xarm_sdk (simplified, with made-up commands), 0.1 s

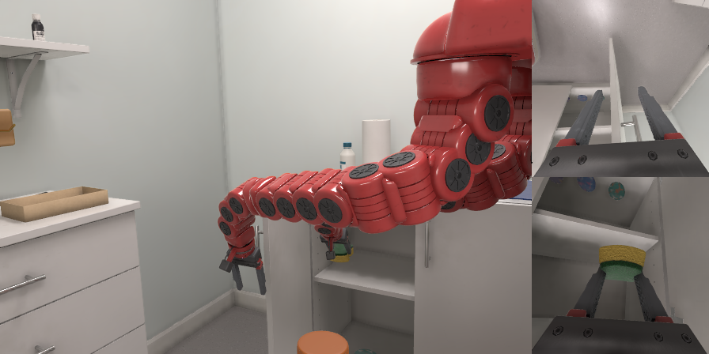R 666 -184 616, 33 -67 -66, 90 44 0, 45. L 661 210 611, 21 -32 -92, 90 43 6, 60. Camera -226 913 1104, 74 -65 -16, -66 -75 -4
right.set_servo_cartesian([666.2, -183.9, 616.2, -179.8, 48.8, 116.5])
right.set_gripper_position(482)
left.set_servo_cartesian([661.0, 210.2, 611.5, 176.6, 22.2, 114.2])
left.set_gripper_position(636)

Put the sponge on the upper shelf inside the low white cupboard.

right.set_servo_cartesian([657.5, -226.5, 590.1, -179.8, 48.7, 116.5])
right.set_gripper_position(467)
left.set_servo_cartesian([661.0, 210.2, 611.0, 176.6, 22.1, 114.2])
